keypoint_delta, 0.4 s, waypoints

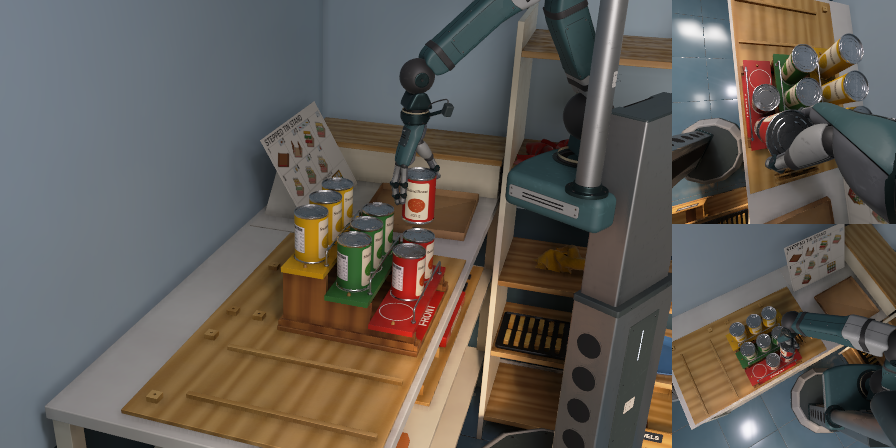R 216 656 1720, 56 80 23, -73 61 -31, 86, tips 18 30 127, 23 128 112, 4 134 118. Base. Camera 969, 0 41 91, 100 -1 0

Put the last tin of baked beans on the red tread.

R495483432430511574490492529t503529491i499488507m500500500 B500500500
